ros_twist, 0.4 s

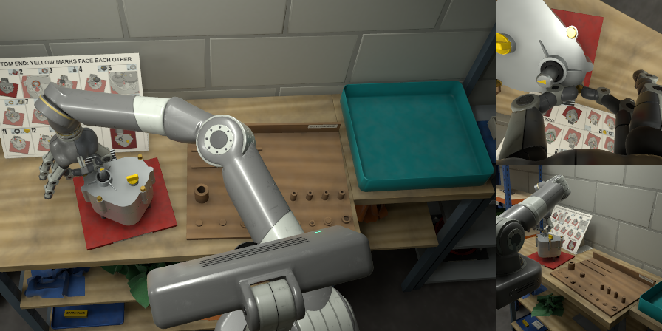R 625 435 166, 0 0 -100, -19 98 0, 4, tips 0 -14 157, 30 102 173, 0 13 160, -30 102 173. Base. Camera -229 240 1441, 52 -15 -84, -21 -98 4

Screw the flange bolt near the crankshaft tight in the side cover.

twist: {linear: {x: 0.000, y: 0.000, z: 0.000}, angular: {x: 0.00, y: 0.00, z: 1.50}}
gripper: {position: 0.011}
thumb: {thumb_x: 0.000, thumb_y: -0.011, thumb_z: 0.001}
index: {index_x: 0.000, index_y: 0.004, index_z: -0.002}
middle: {middle_x: 0.000, middle_y: 0.011, middle_z: 0.003}
ring: {ring_x: 0.000, ring_y: 0.004, ring_z: -0.002}
cmd_vel: {linear: {x: 0.000, y: 0.000}, angular: {z: 0.000}}
